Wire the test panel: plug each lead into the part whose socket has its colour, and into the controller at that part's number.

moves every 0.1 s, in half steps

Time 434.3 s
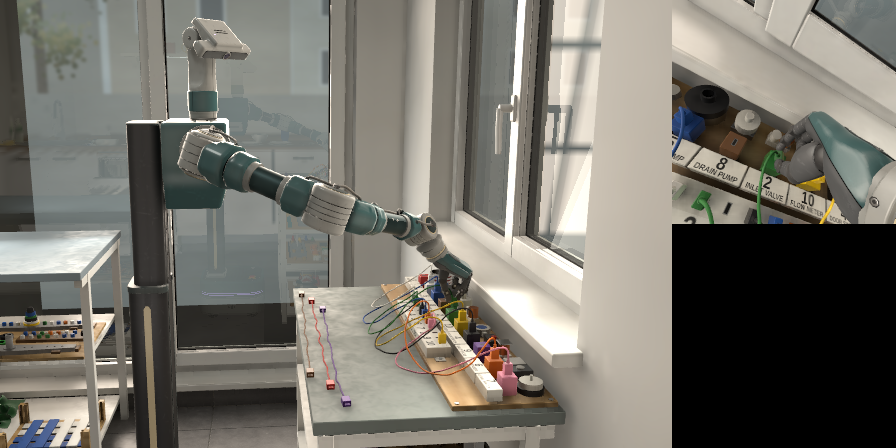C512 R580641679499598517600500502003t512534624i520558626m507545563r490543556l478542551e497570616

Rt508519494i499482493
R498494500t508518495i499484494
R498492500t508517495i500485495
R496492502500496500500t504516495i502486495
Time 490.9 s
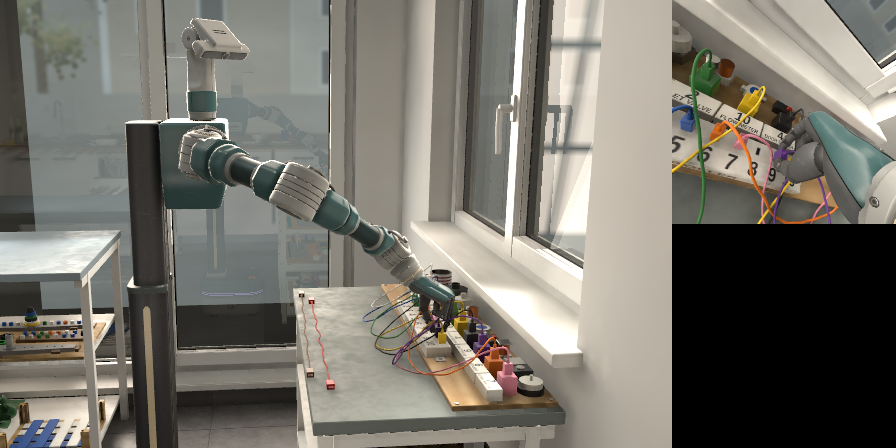C512 R563646637506600500599494488003t514535624i517560626m507545563r490543556l478542551e483557592

R494510498500508500500
R496510498498496500500
R496510498498492502500
hold
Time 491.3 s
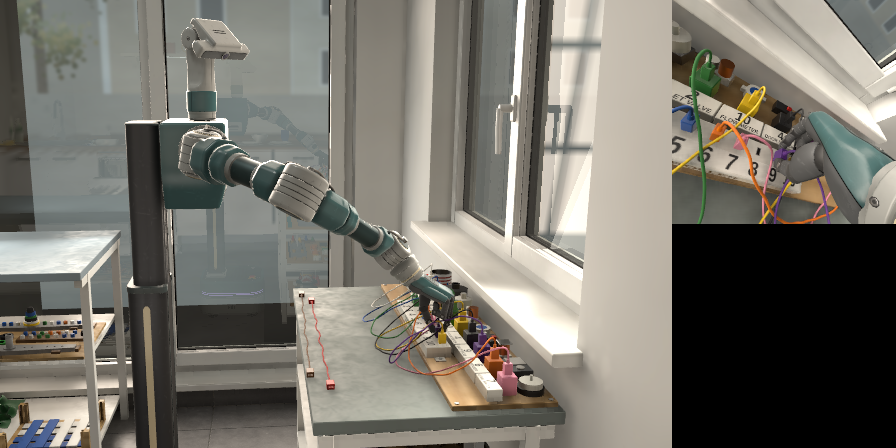C512 R563646637506600500599494490003t514535624i517560626m507545563r490543556l478542551e483557592

hold
R494512496500486500500t504523491i503477490
R492514496500478500500t505533484i505467483l501499500
R494516494498490500500t506535483i506465482
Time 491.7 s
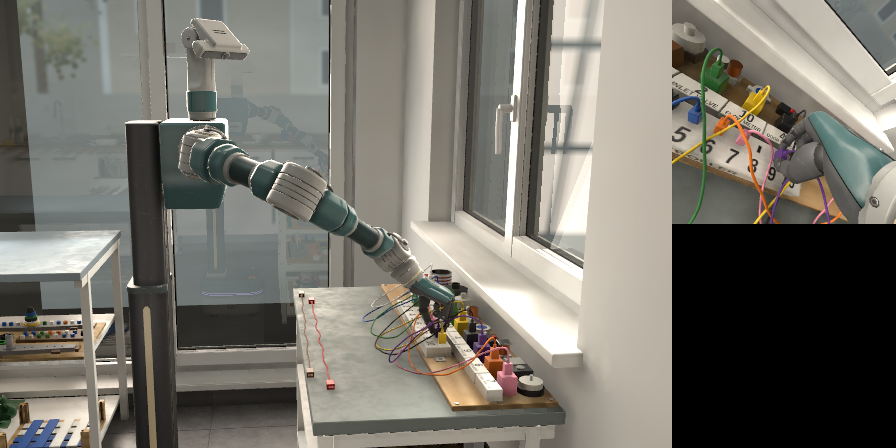C512 R563647636507600501600493499003t514535624i517560626m507545563r490543556l478542551e482557591

R496516496498506500500i506465481l501500500
R496518496498512502500
R496520494498510502500
R494522492500502502500
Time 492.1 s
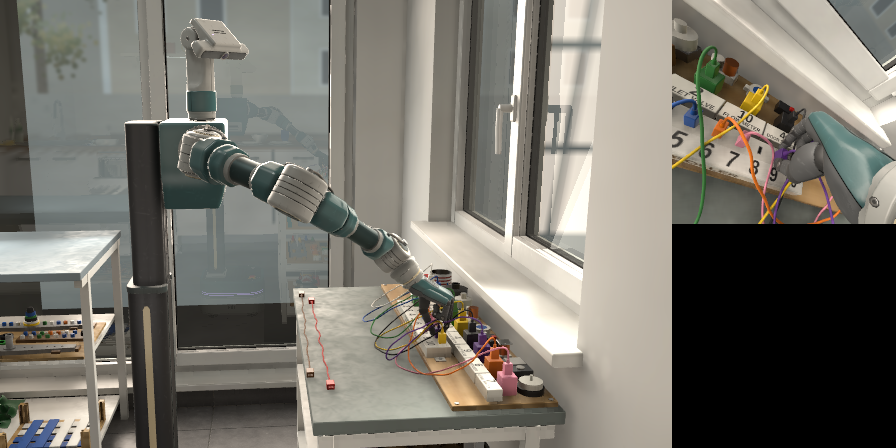C512 R563648637507600500600493493003t513535624i516560625m507545563r490543556l478542551e483558591

R494524492500496502500
R493526490
hold
hold
R496512498
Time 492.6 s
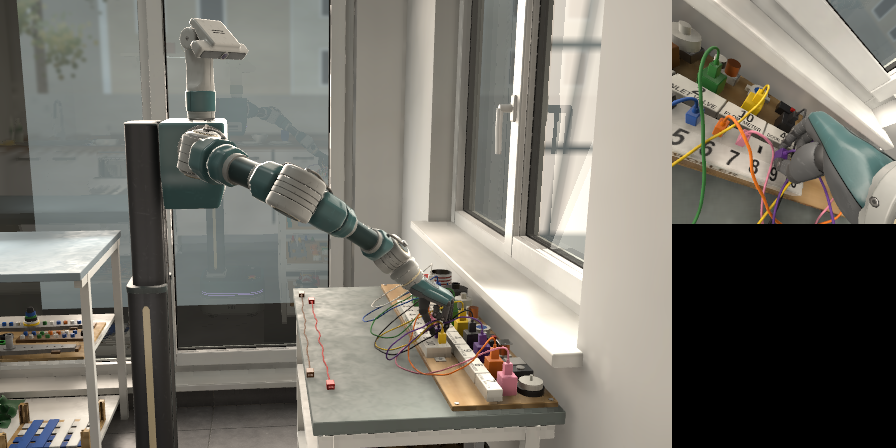C512 R563648636507600501600493496002t514535624i516560625m507545563r490543556l478542551e482558591

R498500502
R498496502
R498492502498500500500e504488502
Re502494502
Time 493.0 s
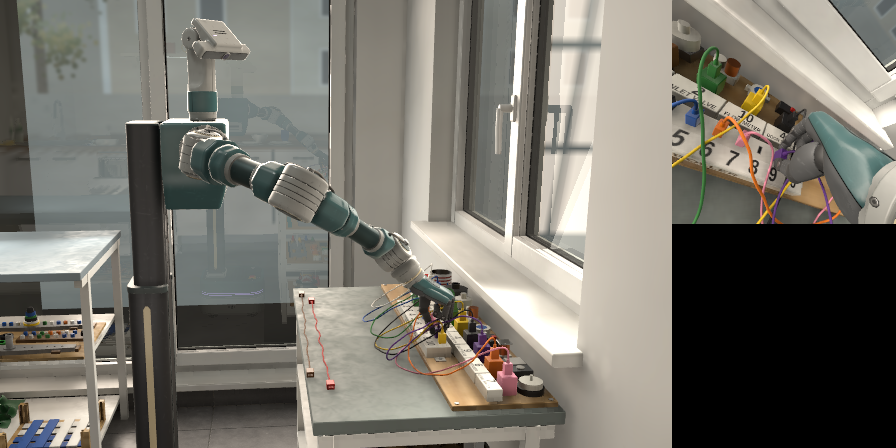C512 R563647637505600500600495495003t514535624i516560625m507545563r490543556l478542551e483557591

Rt505533485i506468484
Rt506536482i507465481
hold
hold
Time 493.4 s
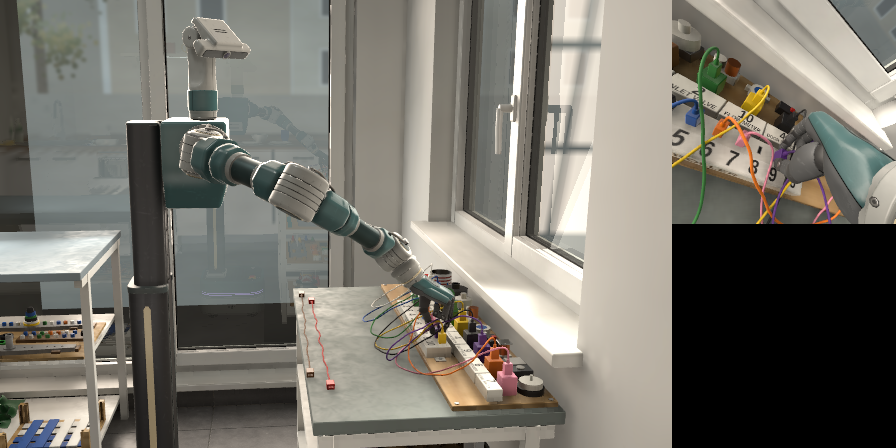C512 R563647637506600500600494495003t513535624i516560625m507545563r490543556l478542551e483557591

R498498502
R498500502t506535483
Rt505527489i505473488m500500502r500499502l500499501
Rt503508497i502491497m500497505r500498506l501499503
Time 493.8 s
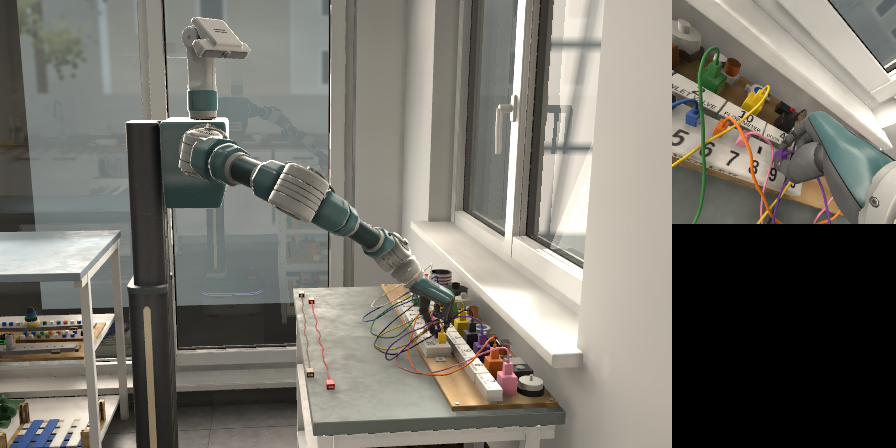C512 R563647637506600500600494495003t513535624i516560625m507545563r490543556l478542551e483557591

Rt502495500i500504500m500499507l501497506
Rt501494500i499505500m499499510r500499508l501498507
Rt501494500i498505500m499501509
Ri499503500m499501507r500499504
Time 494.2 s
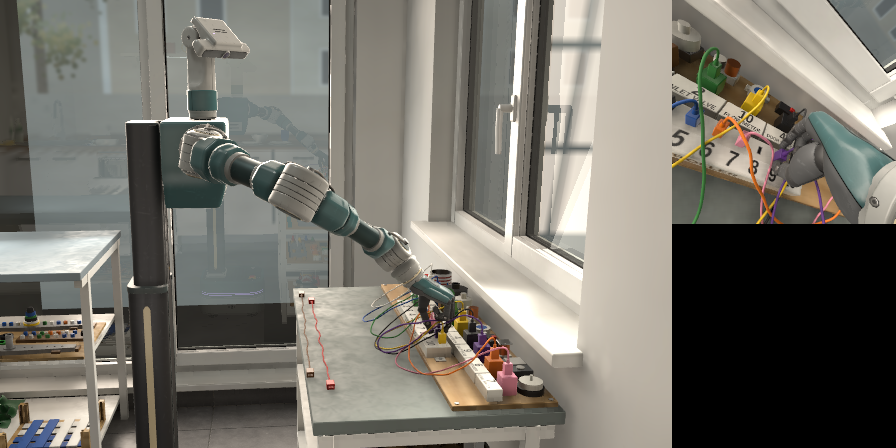C512 R563647637506600500600494495010t515529624i515565626m506543573r490540565l479539559e483557591

Rt500499500m500501505r500500503l500500501
R498498502
R494478504
R489456511i500499500
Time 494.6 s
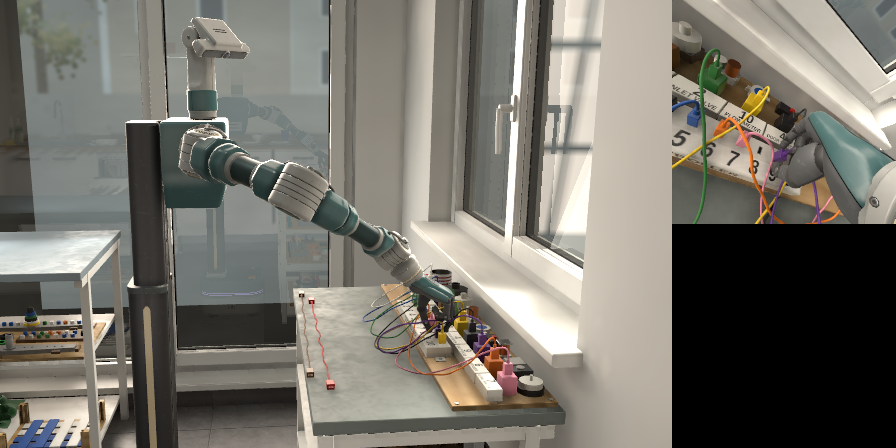C512 R563645637506600500600494495012t515528624i515566626m506543577r490540567l479539559e482557591

R473442528m500501500r500500499
R455440549502500500500m500500498e493474490
R439452563508500500500
R432466570514498501500m500499498r500500499
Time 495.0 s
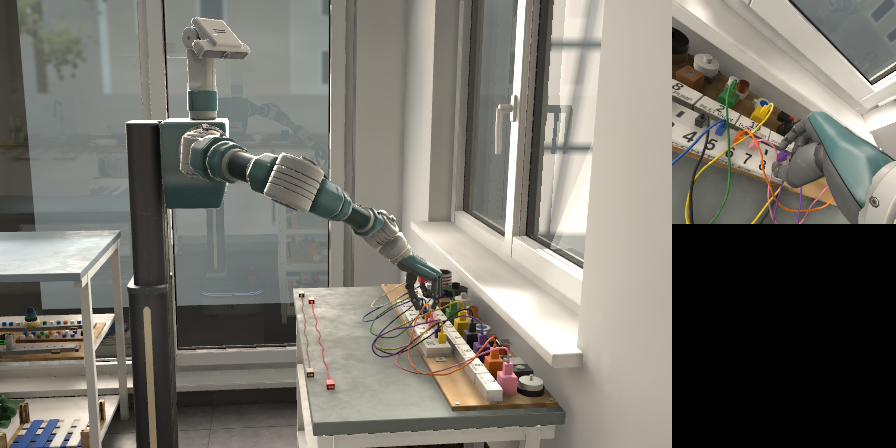C512 R555634646506600503600494495012t515528624i515566626m506544576r490540567l479539559e480552588

R428478572518496501500
R428484572520496501500m500500499
R428492572520498501500e494512496
R428494574522498501500e498512500
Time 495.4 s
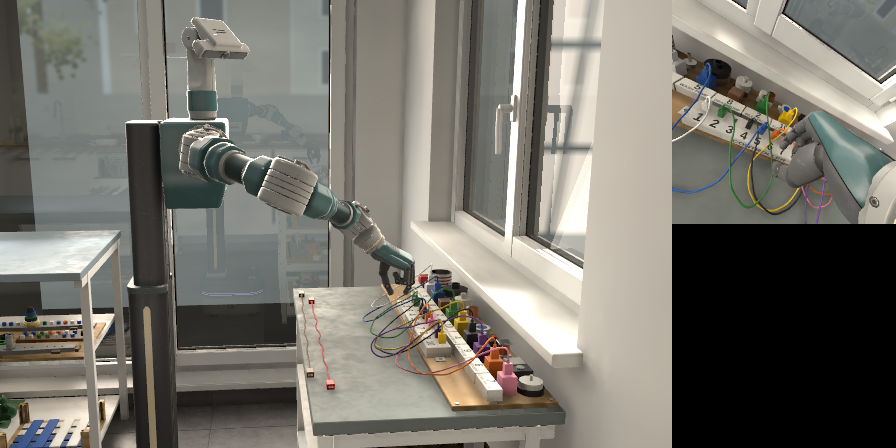C512 R540630662506598517600495496011t515528624i515565626m506544575r490540566l479539559e478554586

R428496574524496503500e496516498
R428498574524496503500e498524502
R428500572524496501500e500528506
R426502574524496501500e502532508
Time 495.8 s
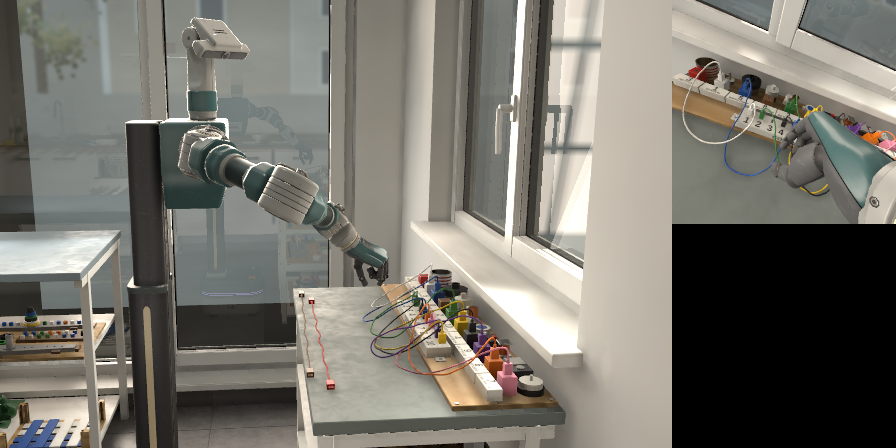C512 R525630678505594533600496498012t515528624i515565626m506544574r490540566l479539559e478559587

R426504572524496501500e503538512
R428508572524496501500e503546516
R428510574524496501500e505552522
R428512574524496501500e506556528
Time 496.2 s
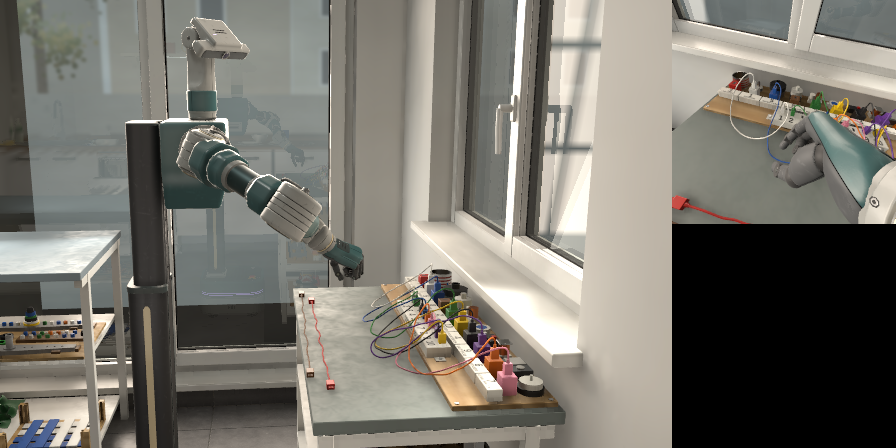C512 R510631694503587549600496500012t515528624i515565626m506544574r490540566l479539559e480569591

R428516572522498501500e504562534
R428522572520498501500e500570538
R432534570518496499500e494574542
R438546566516496499500e488576543
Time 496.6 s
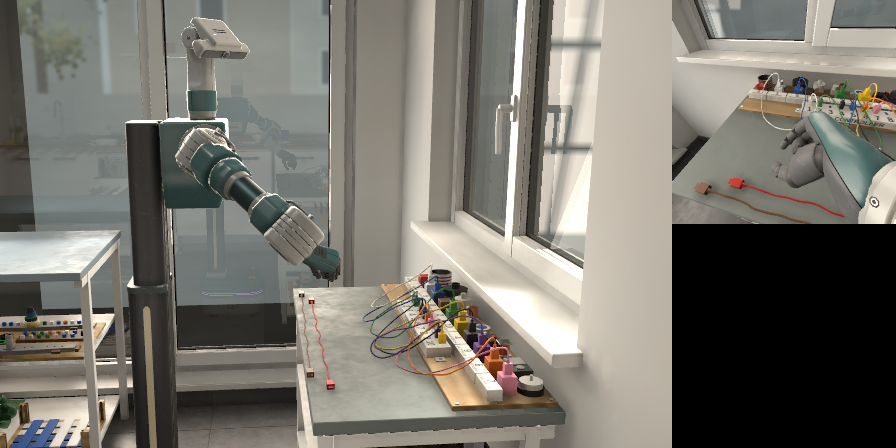C512 R495636710502579562600496502012t515528624i515565626m506544574r490540566l479539559e480583600

R449560553512498501500e482568539
R462570538e480558533
R477566521502500500500e483538523
R490552509e487522511
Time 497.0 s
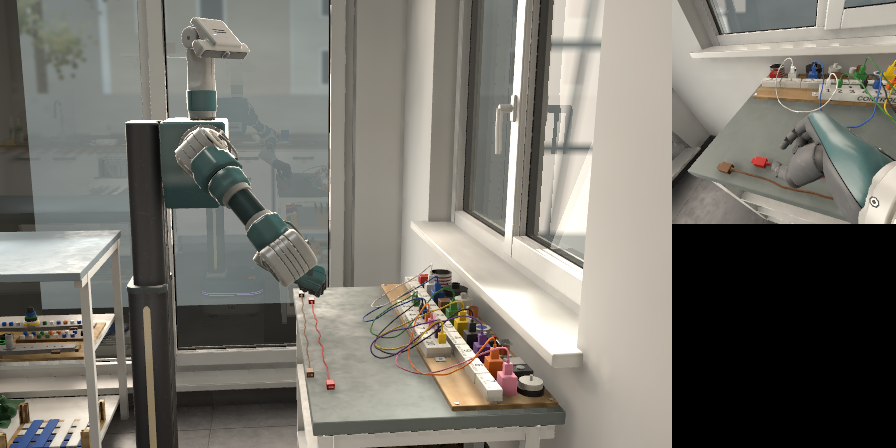C512 R486650718501575566600497503012t515528624i515565626m506544574r490540566l479539559e476596608

R498528500e492510502
R498510500e498504498
Re500498498
hold
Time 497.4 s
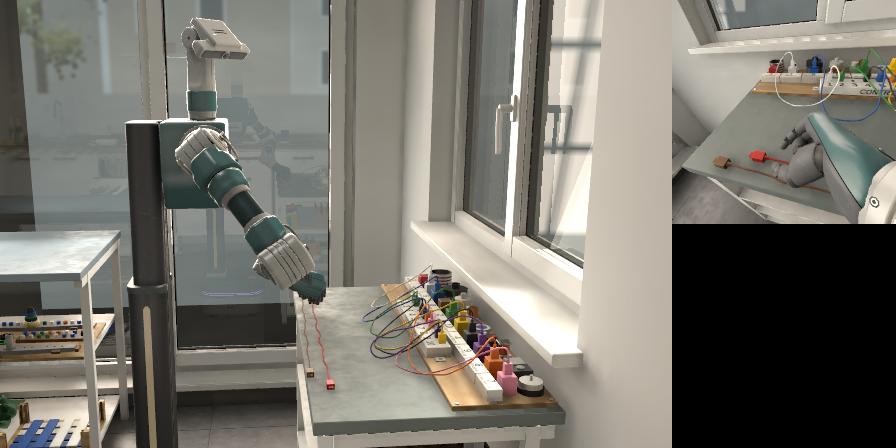C512 R486654718501575566600497503012t515528624i515565626m506544574r490540566l479539559e475598608

R498498506
R497502520
R498506536500498500500
R498516544e510518538
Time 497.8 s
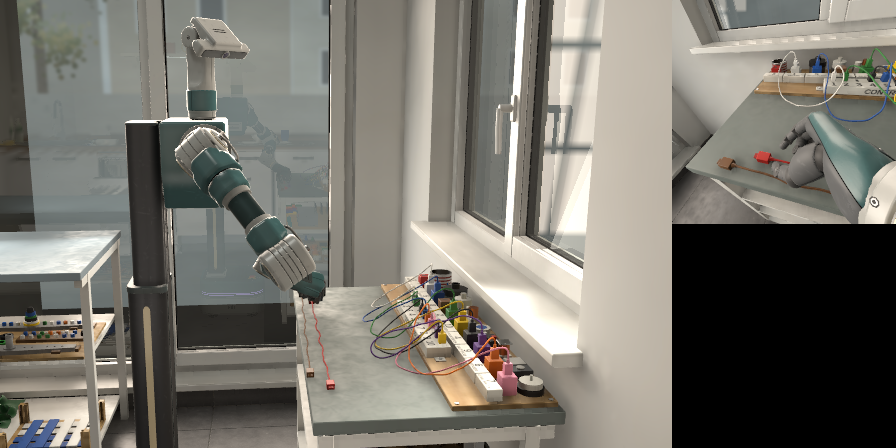C512 R486654722500575566600497503012t515528624i515565626m506544574r490540566l479539559e476599612

R498526540e508520538
R497530524e501516524
R496526508
R496514500500498498500
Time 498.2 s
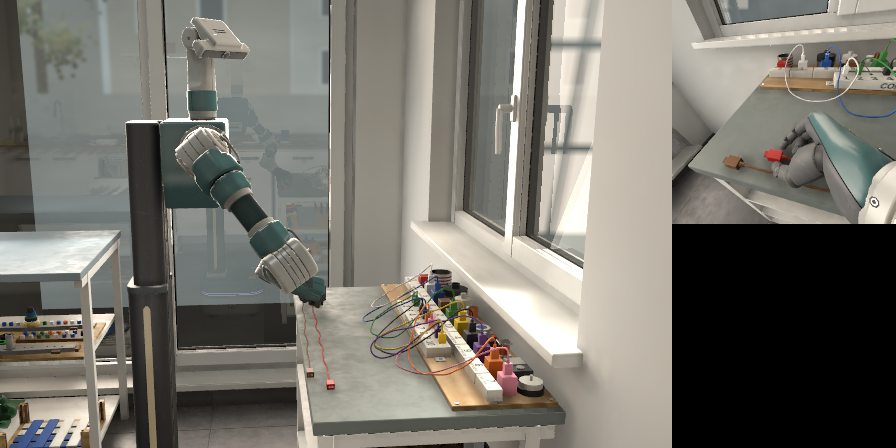C512 R486660727500575566600497503011t516528624i515565626m506544574r490540566l479539559e476603618

R496506500
hold
hold
Rt498503501i500495500
hold
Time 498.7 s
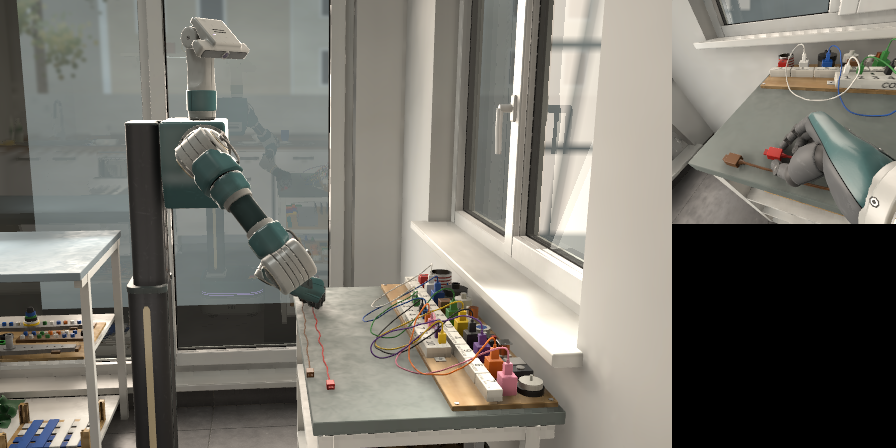C512 R486660727500575566600497504009t517530624i515564626m506544574r490540566l479539559e476603618

Rt498503500i501494500
Rt498505500i501494500
Rt498505498i501495498m500500499
Rt498510497i501491497m500500497r500500497l500501498
